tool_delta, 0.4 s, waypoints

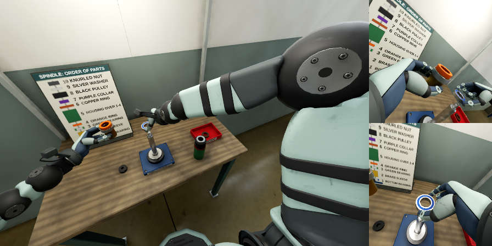R -153 364 371, -56 83 -5, -9 0 100, 27, tips 12 12 104, 13 66 105, 5 38 53, -8 36 47. L -292 348 320, 86 3 51, 51 0 -86, 31, tips 13 -15 105, 20 -59 105, 5 -59 105, -8 -36 47. Base. Camera 604, 0 69 73, 100 0 0

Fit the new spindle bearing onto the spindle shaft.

R495491501501500501485t502513498i501486498m500500500r500500500 L500500500500500500485t502482496i499508498m501508497r500500500 B500500500
